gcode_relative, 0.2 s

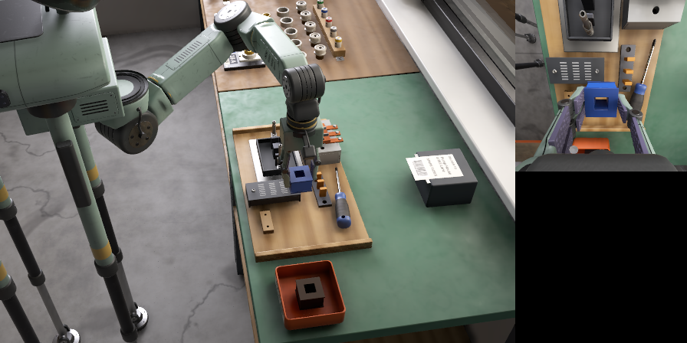R 574 -224 110, 1 0 -100, 99 -15 1, 50. Base. Camera 219 -1094 1012, 20 69 -69, 96 -30 -1

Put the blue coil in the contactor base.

G91 G1 X0.9 Y37.6 Z24.5 A-0.1 B0.4 C0.0 S44.9
